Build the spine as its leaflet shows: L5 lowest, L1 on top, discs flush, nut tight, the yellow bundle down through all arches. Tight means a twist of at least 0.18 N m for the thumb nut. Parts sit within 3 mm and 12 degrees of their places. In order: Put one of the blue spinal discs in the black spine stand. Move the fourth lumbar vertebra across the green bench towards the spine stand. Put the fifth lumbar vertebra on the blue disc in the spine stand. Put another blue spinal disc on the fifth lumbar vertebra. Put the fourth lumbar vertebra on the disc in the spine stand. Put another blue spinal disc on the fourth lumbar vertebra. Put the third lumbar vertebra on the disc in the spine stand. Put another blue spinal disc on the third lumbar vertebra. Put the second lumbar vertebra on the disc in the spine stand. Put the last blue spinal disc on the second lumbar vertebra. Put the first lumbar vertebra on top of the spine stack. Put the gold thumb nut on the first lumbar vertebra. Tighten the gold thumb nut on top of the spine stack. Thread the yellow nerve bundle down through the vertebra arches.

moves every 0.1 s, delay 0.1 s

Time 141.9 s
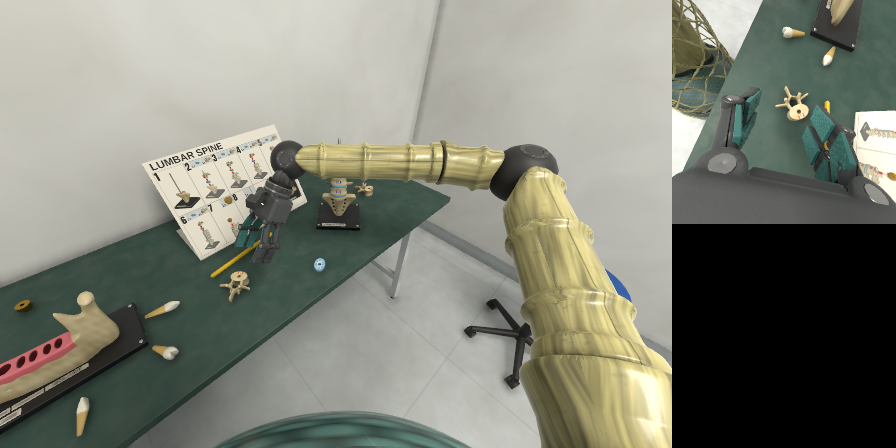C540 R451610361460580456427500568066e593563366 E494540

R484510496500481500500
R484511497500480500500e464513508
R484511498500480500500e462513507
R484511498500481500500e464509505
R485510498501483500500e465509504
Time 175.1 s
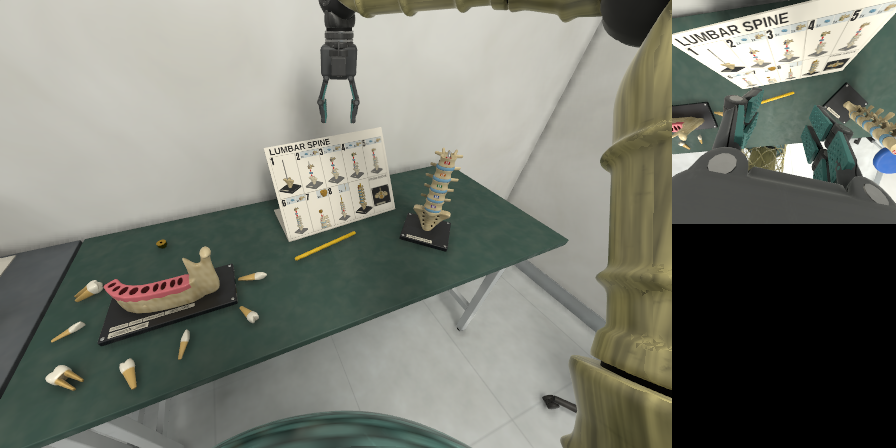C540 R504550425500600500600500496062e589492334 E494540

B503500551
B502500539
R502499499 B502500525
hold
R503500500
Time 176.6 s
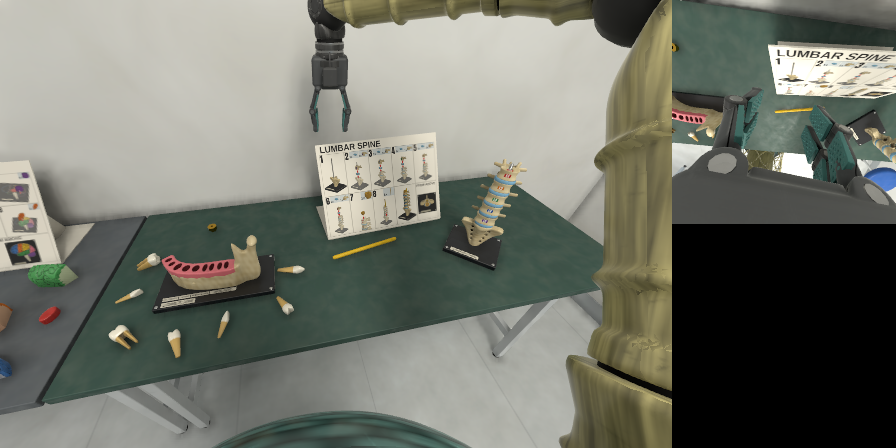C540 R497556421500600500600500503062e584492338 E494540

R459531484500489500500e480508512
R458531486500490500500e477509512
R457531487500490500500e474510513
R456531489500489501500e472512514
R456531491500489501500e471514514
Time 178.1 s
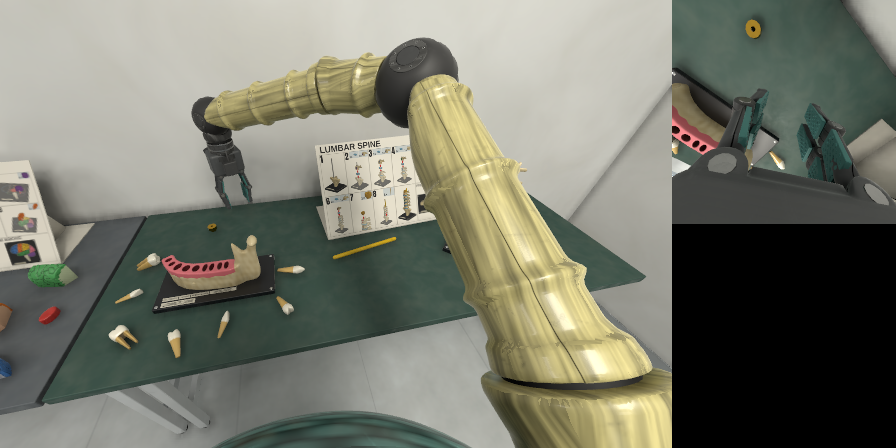C540 R426607411501600499580500559050e532520357 E494540

R456530508501490501500
R457529510501490500500e455539499
R460526510501491500500
R465523509501492501500
R476516507501495501500
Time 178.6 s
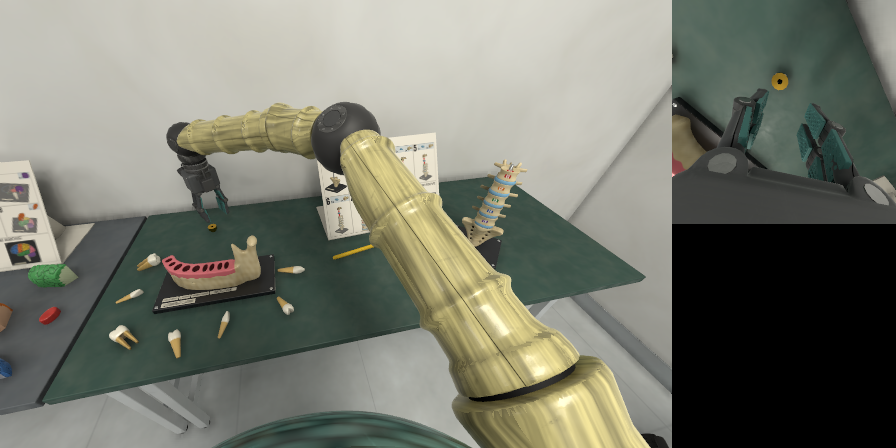C540 R403622416501600499568500573050e507540357 E494540

R486509505501497500500
R493503503
hold
hold
hold
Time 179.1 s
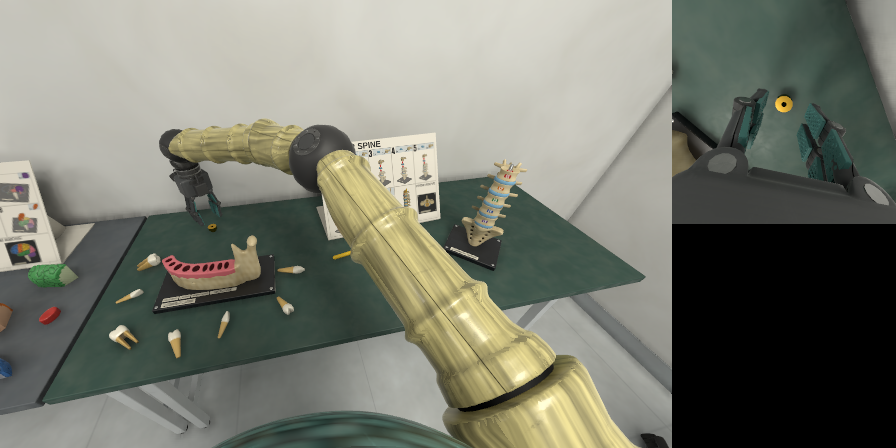C540 R397626418500600500565500576050e497548355 E494540

hold
R501500500
R501504500
R500511500
R499518499
R499520499
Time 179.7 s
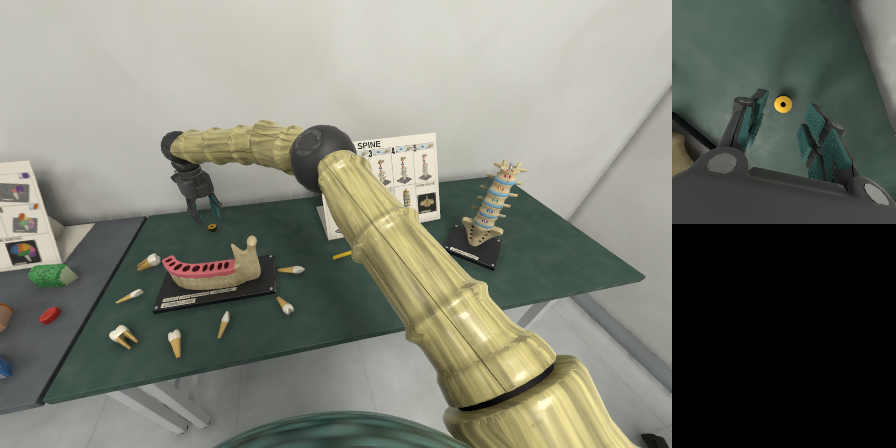C540 R397627418500600500565500576050e497549355 E494540

R500519500e500512502
R501515500e502511503
R501510500500500500460
R500505500500500500460
R499502500500500500460
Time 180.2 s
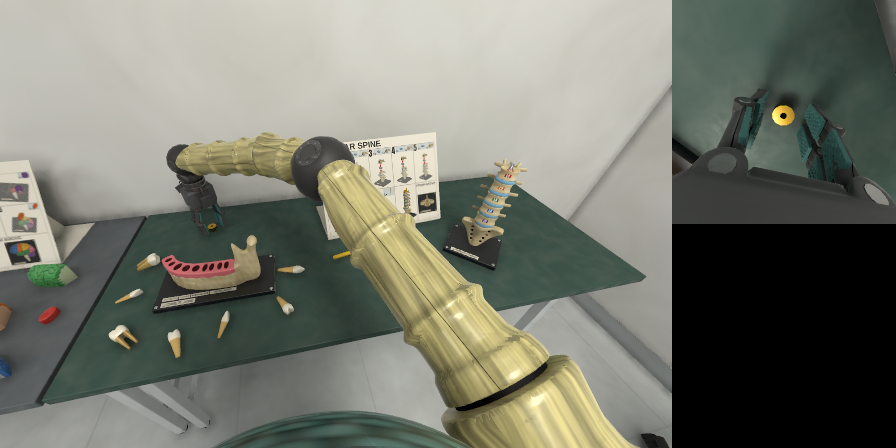C540 R397637418500600500565500576050e497554356 E494540

R500501500500500500464
hold
hold
hold
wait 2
R500492500
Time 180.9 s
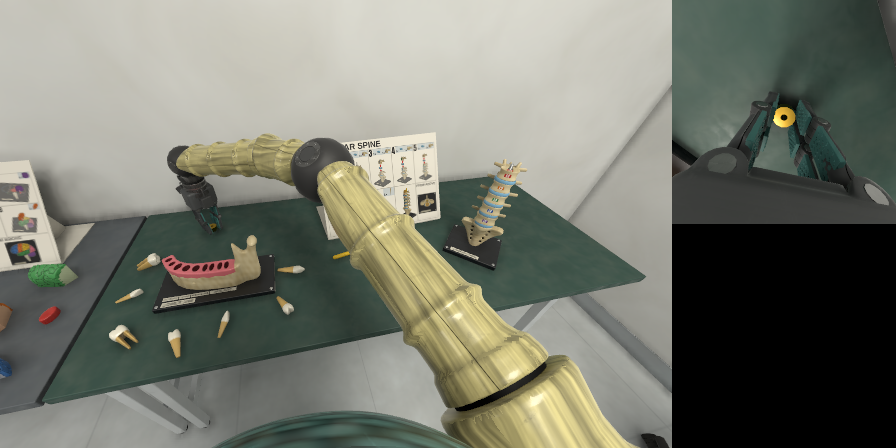C540 R397637418500600500565500576024e497554356 E494540

R501482499
R507468498500497501500
R515459496500494501500
R528460493500490500500e536465507
R538469489500486500500e548466510
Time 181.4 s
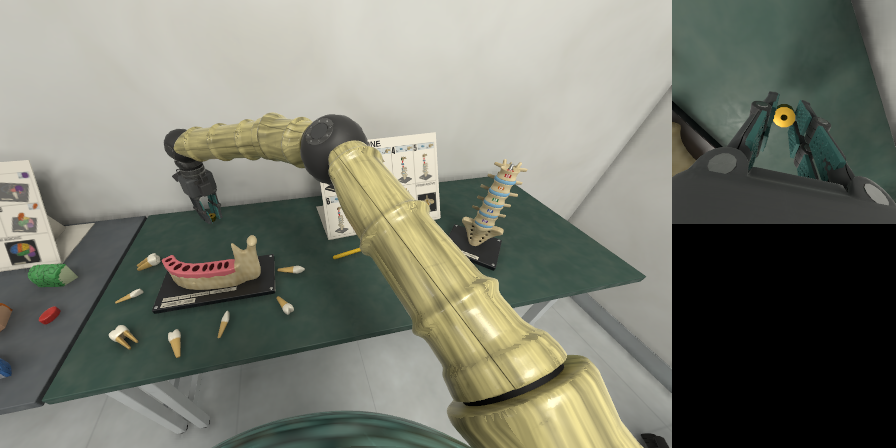C540 R401623416500600501560500580024e502545356 E494540

R545476488499484500500e553469510
R547479487499483500500e554473508
R548481486499482499500e554476505
R549481487499482499500e554479503
R550481487499483500500e554480501
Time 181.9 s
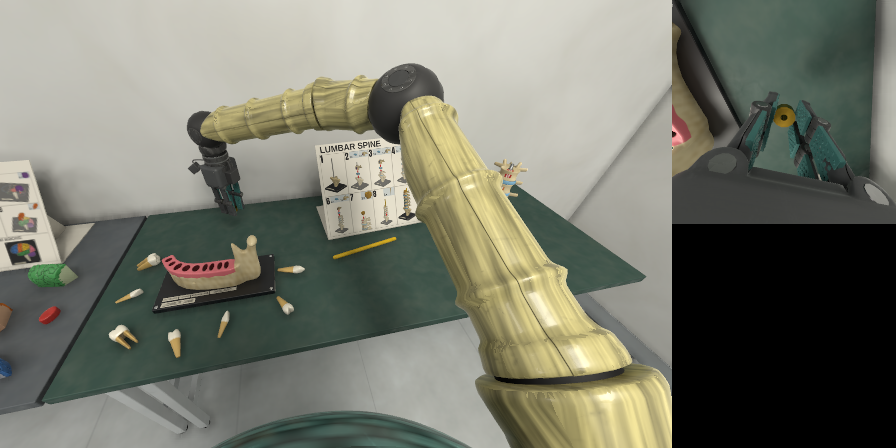C540 R426611409500600501533499594024e530528360 E494540

R550481487499483500500e554483499
R549481487499482499500e552487498
R549481487499482499500e551489496
R549482487499482499500e551490494
R549482487499482499500e551492492
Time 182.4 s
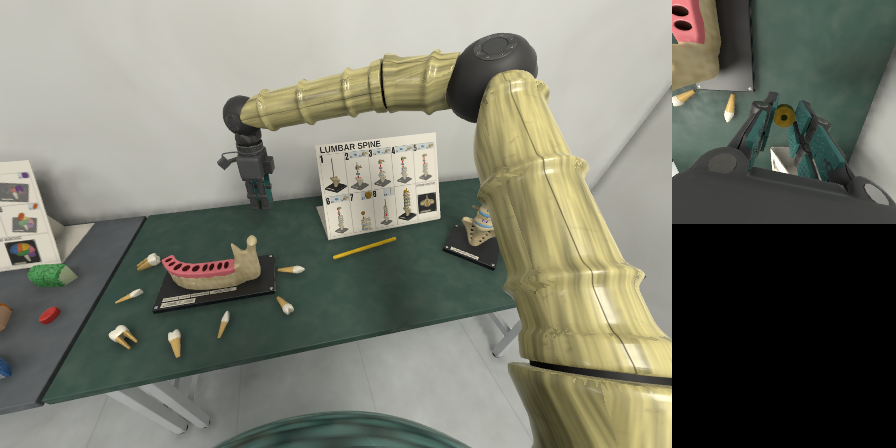C540 R452601402499600501501499600024e559519359 E494540

R549481487499483499500e551493490
R549481487499483500500e551495488
R549481487500482500500e551497487
R549482487500482499500e549498486
R549482487499482499500e548499484
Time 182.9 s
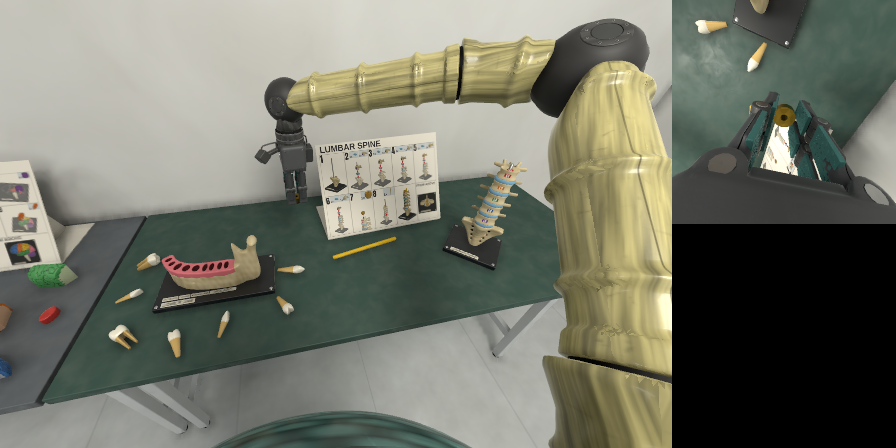C540 R478592395499600501469499595024e587515353 E494540

R549481487499482499500e548501482
R549481487499483499500e547503480
R549482487499483499500e546505479
R549482487499482499500e546506478
R549481487500482500500e545507476
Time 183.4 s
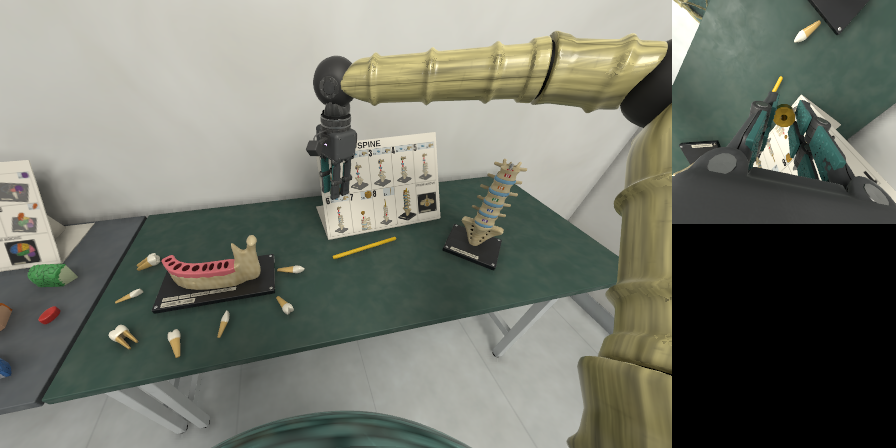C540 R502583388500600500443499582024e613516343 E494540

R549481486500482500500e543509475
R549482486499483499500e541510474
R548482487499483499500e538510473
R548482488499482499500e537512473
R550482488500482499500e536514472
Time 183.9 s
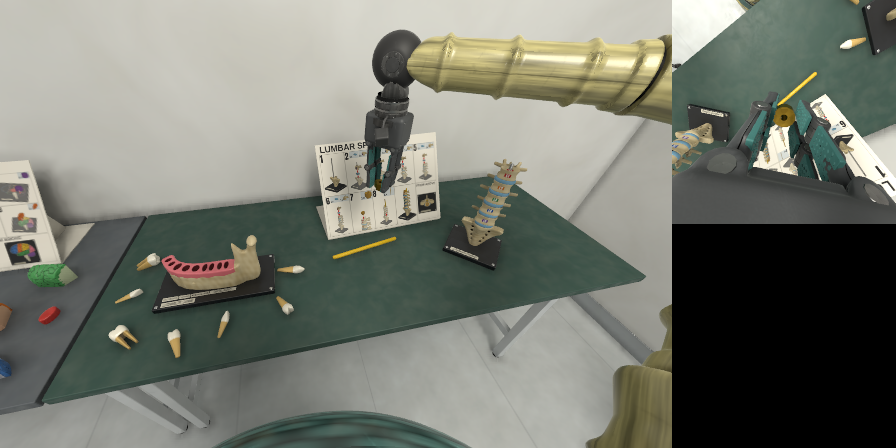C540 R531572380499600500417499556024e637521328 E494540

R550483490500482499500e535515471
R551484492499482499500e532516472
R551484495499483499500e530517473
R552486498499483499500e528518474
R552488500500483499500e525519475
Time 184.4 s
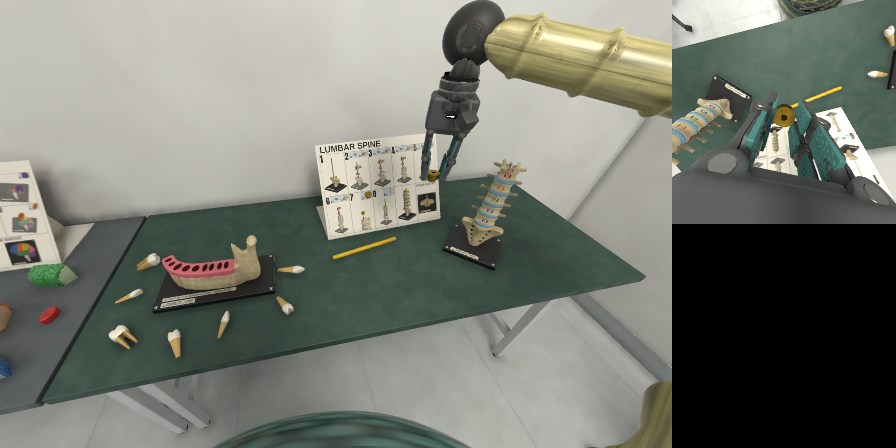C540 R558563376499600500404499526024e655530313 E494540

R552489503500483499500
R552491506500483499500
R552493510499484499500
R552495513500485499500
R551496517500485499500e511515488
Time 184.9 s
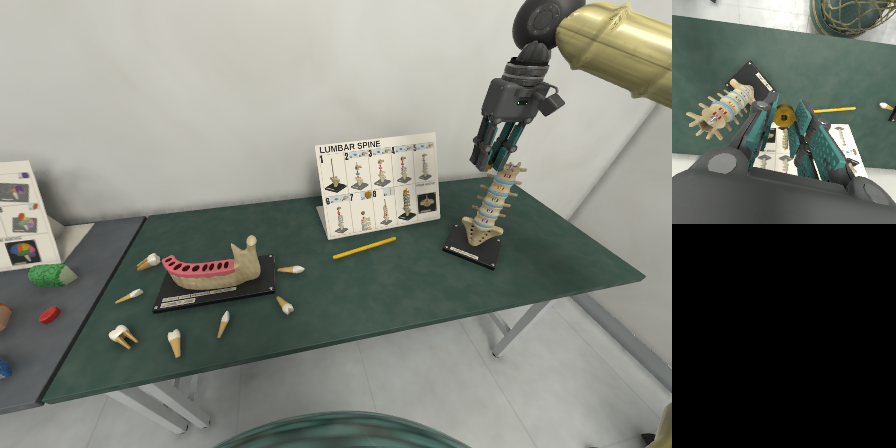C540 R586559379499600500400499496024e667539300 E494540

R549498519500486499500e508514492
R543500521500488499500
R537502520500490499500
R525501515500493499500
R515500509501496499500
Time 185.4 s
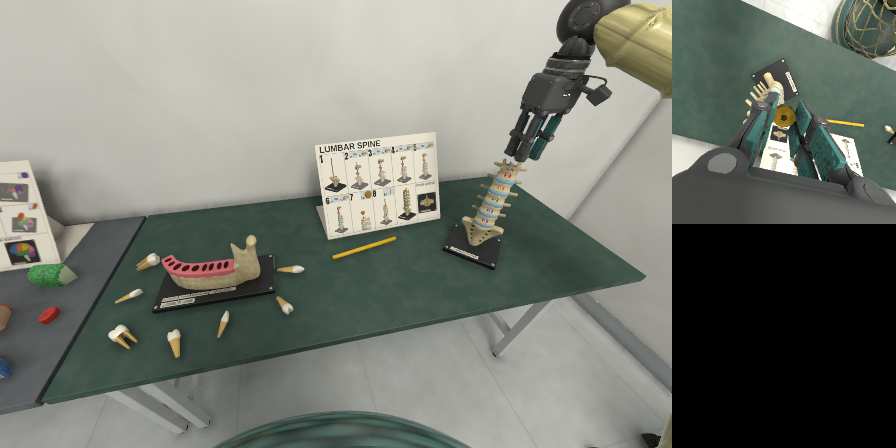C540 R608558388499600499403499475024e671545295 E494540

R506500504
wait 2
R499499500
R499499500
hold
R498500502
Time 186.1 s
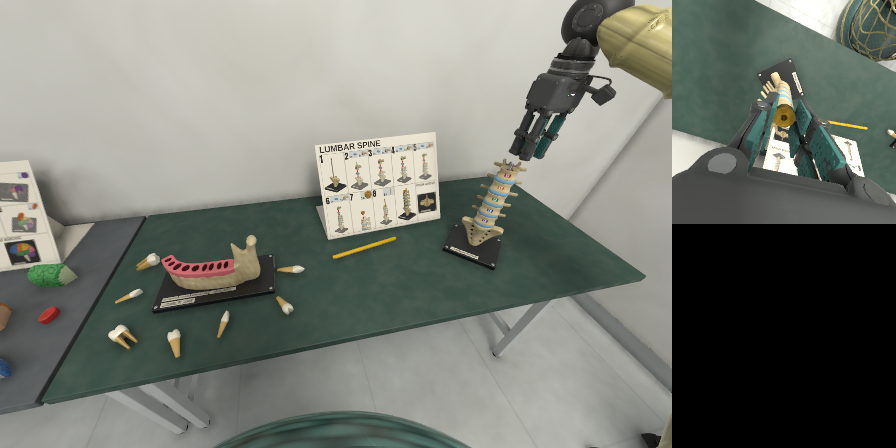C540 R612559391500600500404500471024e671545295 E494540

R496503505
R495506506
R495507506
R496507505
R498506502
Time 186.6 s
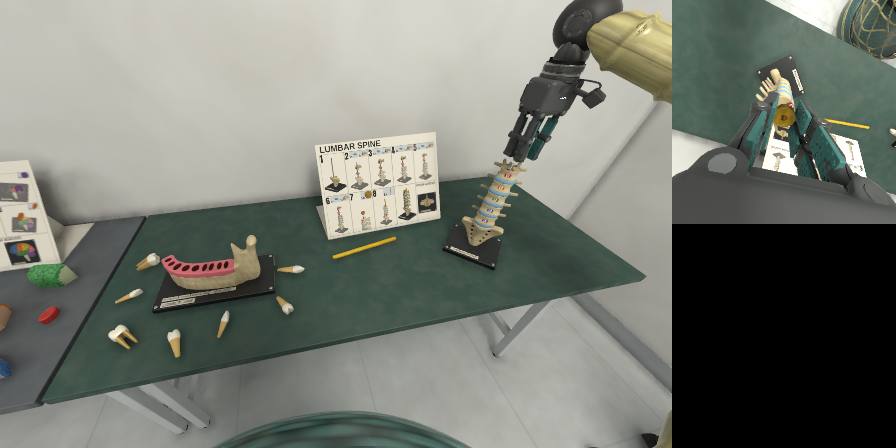C540 R610561393500600500404500471024e670545297 E494540

R499504501
hold
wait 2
R499499499
hold
R498499499
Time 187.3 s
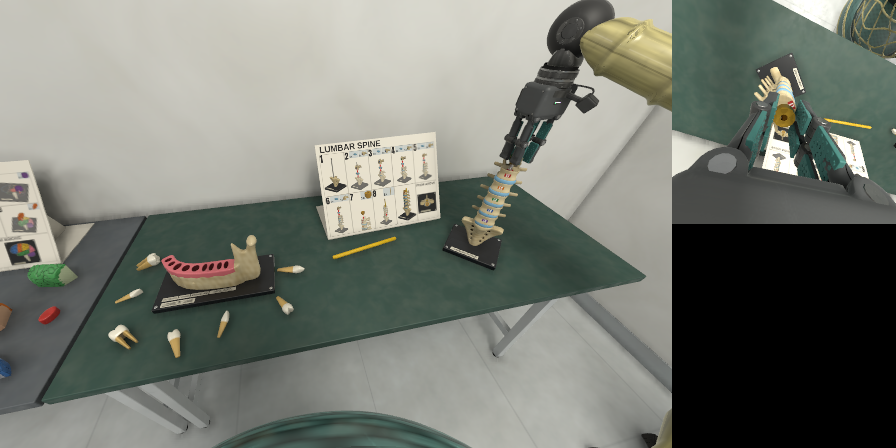C540 R610563394500600500404500471024e670545297 E494540

hold
hold
hold
R499500500
R499502500
R499504500
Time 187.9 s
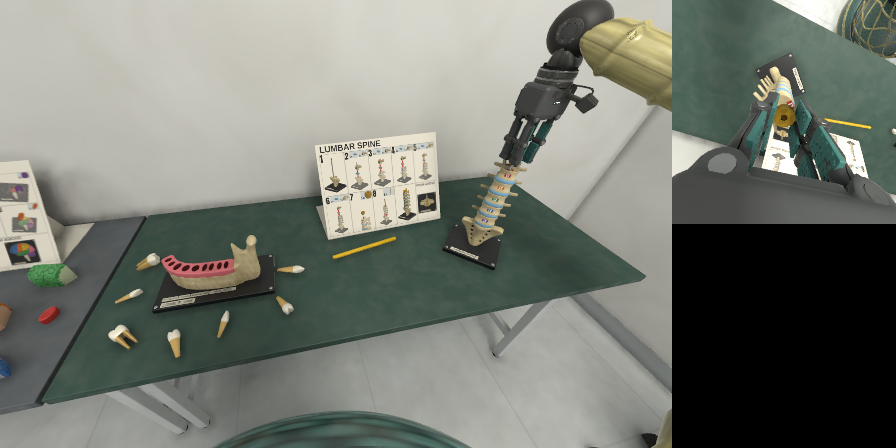C540 R609563394500600500404500471024e670545297 E494540

R500504500
R500503499
R499503499
R500502500
R499499500
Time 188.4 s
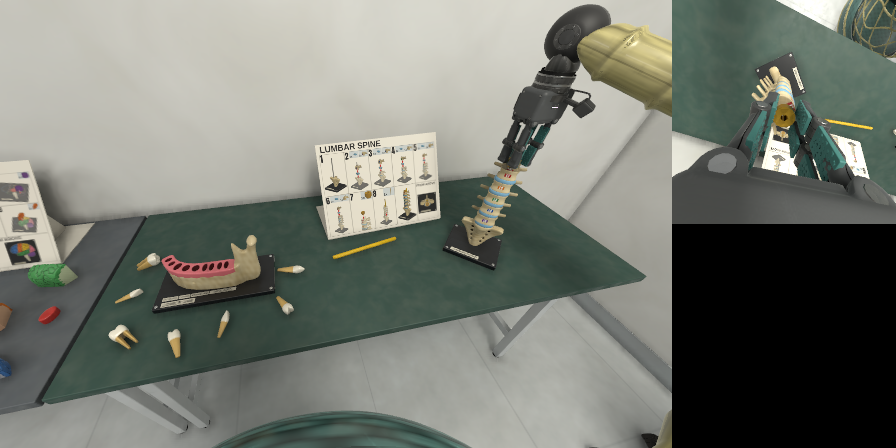C540 R609565394500600501404500471024e670546297 E494540

hold
hold
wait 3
R499500500500521500500
R499500500500543500500
R500501500500552500500
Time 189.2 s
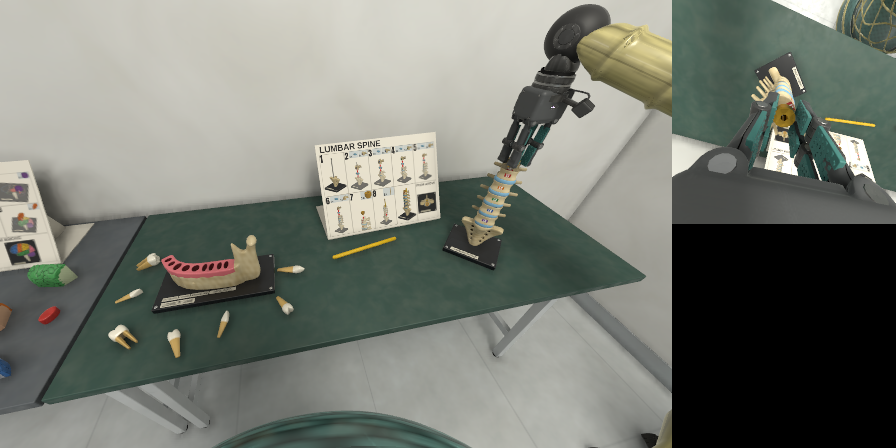C540 R609565394500600500401500483024e670545297 E494540

R500501500500552500500e500499499
R499501500499552500500
R499501499500552500500
R499501499500552499500e500498499
R499501499500552499500
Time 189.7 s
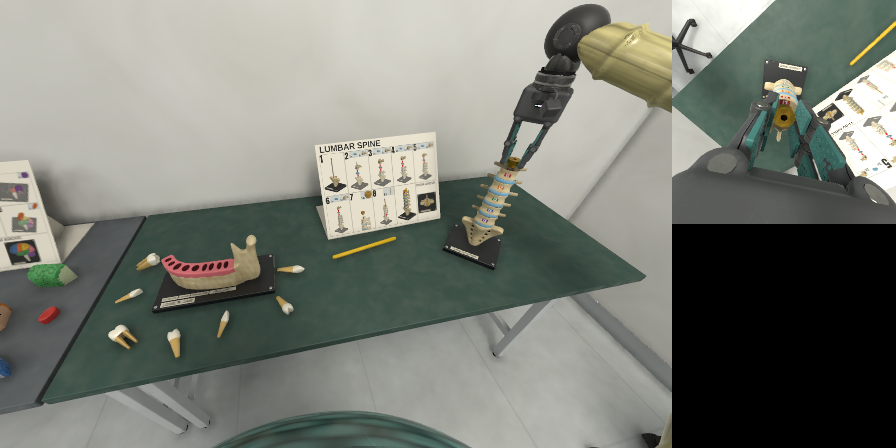C540 R609565394500600500431500572024e670543296 E494540

R499501499500552500500
R499501499499552500500e500498499
R499501499499552500500
R499501499500552500500
R499501499500552499500e499497500
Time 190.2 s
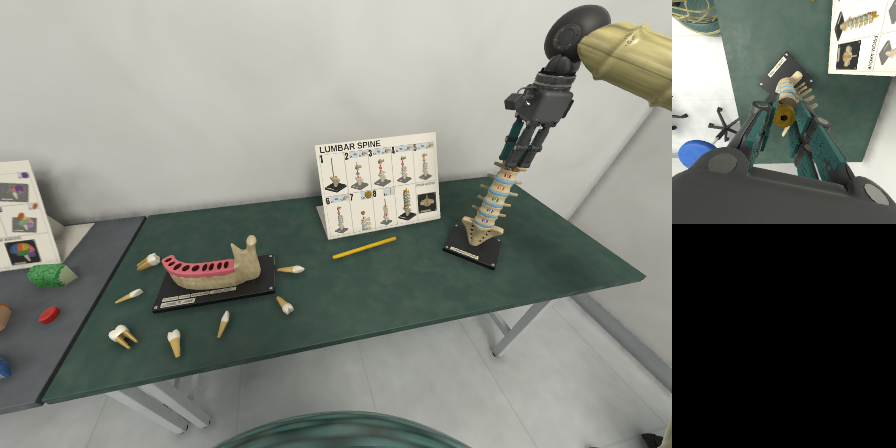C540 R609565394500600500522500598024e670542295 E494540

R498501499499552500500
R498501499500552500500
R498501499500552500500e499497500
R498501499499552500500
R498501500499552500500
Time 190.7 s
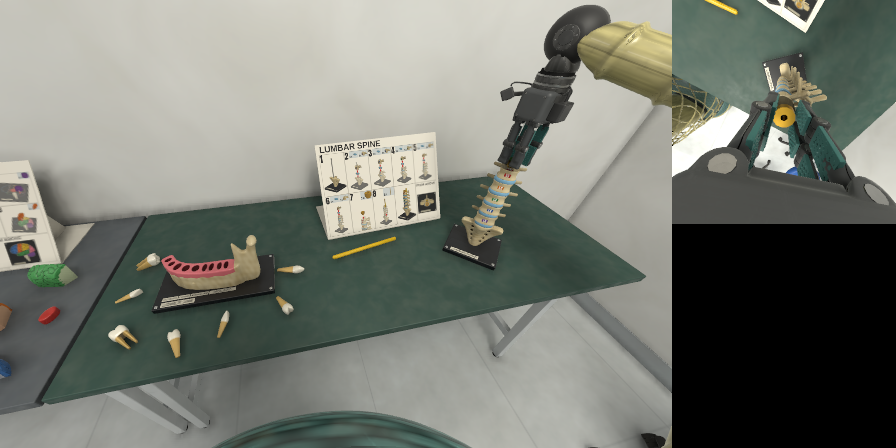C540 R609565394500600501589500545024e670540294 E494540

R498501500500552500500e499497500
R498501500500552500500
R498501500500552500500
R498501500500551500500e499496499
R498501500500551500500
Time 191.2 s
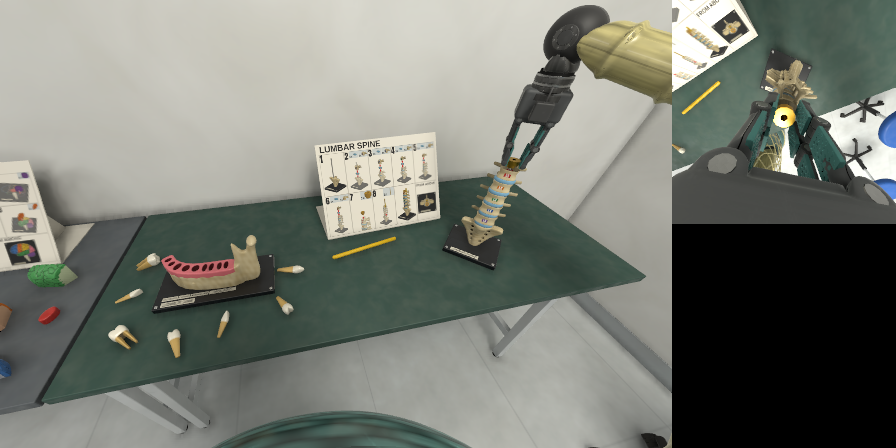C540 R609565394500600500582500443024e669537294 E494540

R498501500500552500500
R498501500500552500500e499496499
R498501500499552500500
R498501500500552500500e499496499
R498501500500552500500
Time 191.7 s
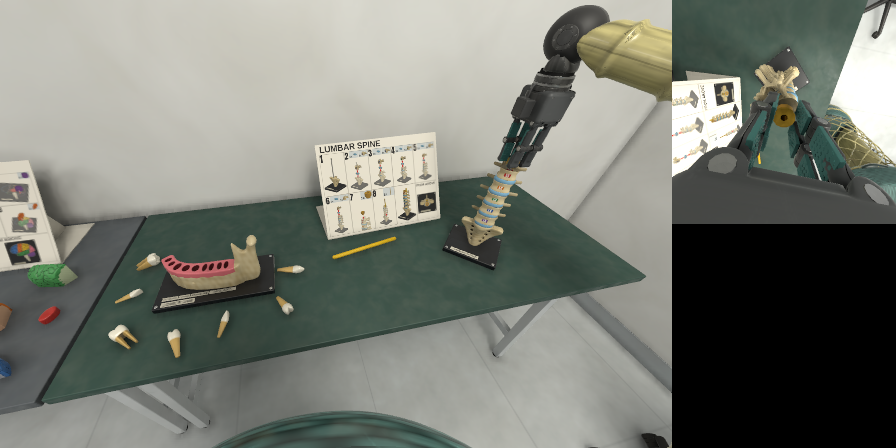C540 R609565394500600500499500400024e669535293 E494540

R499501500500552500500e499495498
R498501500500539500500
R498501500500518500500
hold
hold
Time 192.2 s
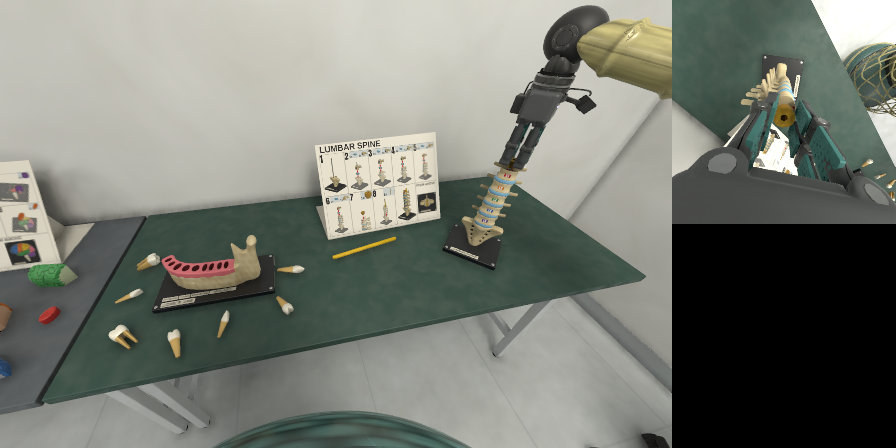C540 R609565394500600500431500427024e668532292 E494540

R499499500500500500500
hold
hold
hold
R499500500500500500513
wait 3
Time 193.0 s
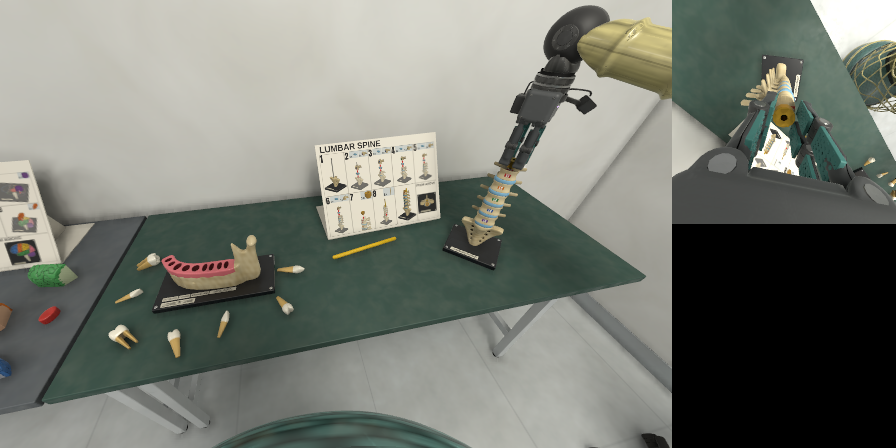C540 R609565394500600500430500428035e668532292 E494540

R499499500500497500500
R499499500500481500500
R498500500500464500500
R498501499500455500500e501506503
R499500499500451500500
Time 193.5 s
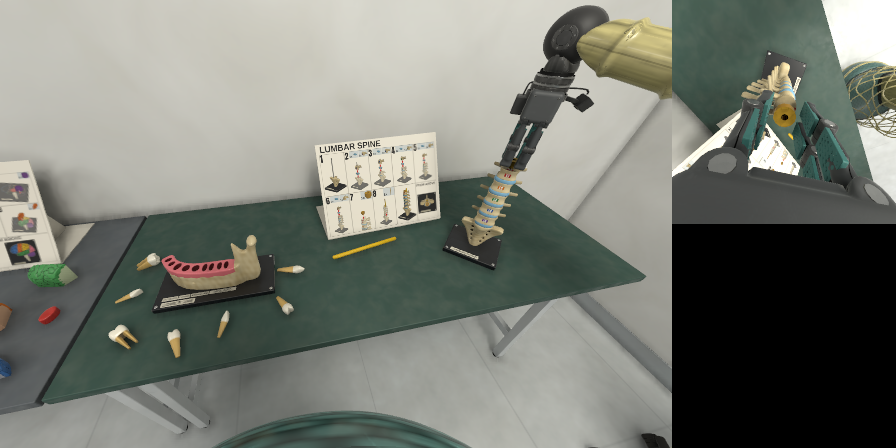C540 R609565394500600500446500416037e668533292 E494540

R500500500500449500500
R499499500500448500500e501506503
R499500499500448500500
R500500499500448500500
R500500499500448500500e501506502
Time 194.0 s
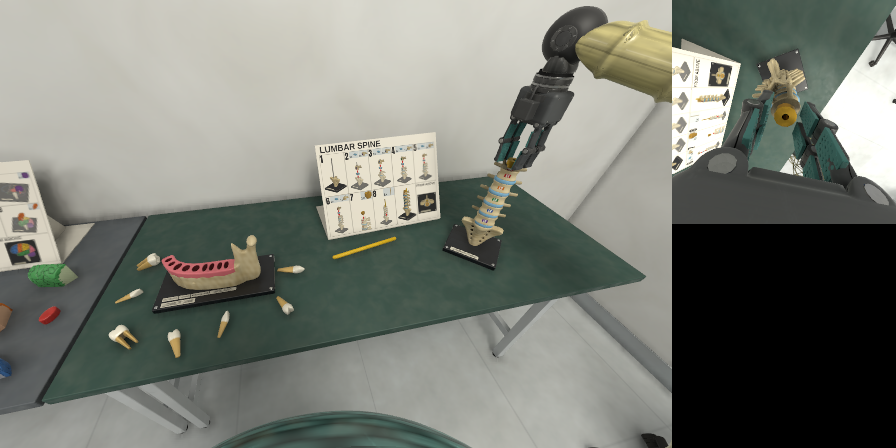C540 R609566394500600500545500411037e669536293 E494540

R499499500500448500500
R499500500500448500500
R499499500500448500500e501505502
R499499499500448500500
R500500500500449500500
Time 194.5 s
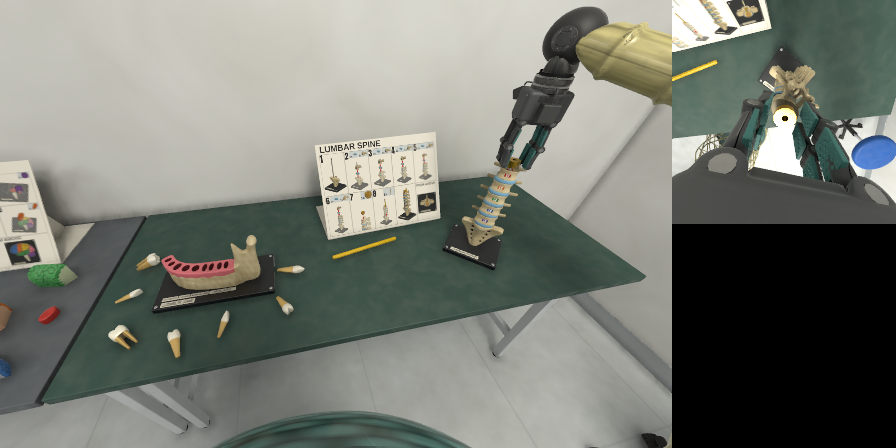C540 R609566394500600500598500478037e669538294 E494540

R500500499500449500500e501505501
R499499499500448500500
R499499500500448500500
R500499500500448500500e500505503
R500500500500448500500
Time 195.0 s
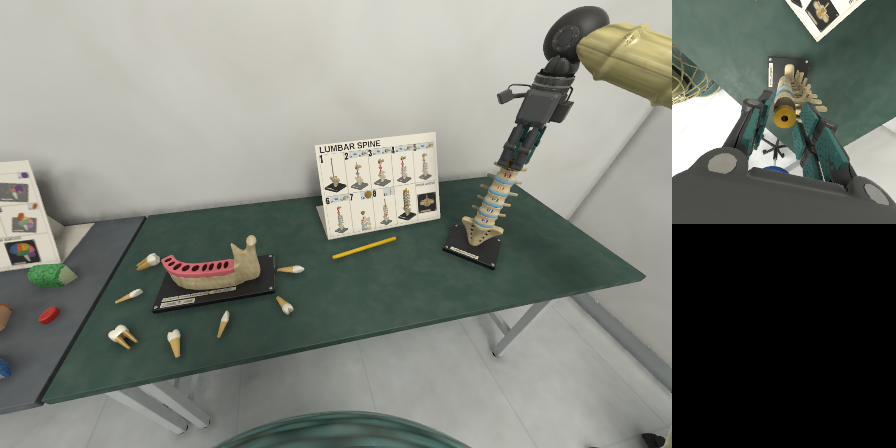C540 R609565394500600500566500575037e670540294 E494540

R500500500500448500500
R499499500500448500500e500504503
R499499499500448500500
R499500500500448500500
R500500500500448500500
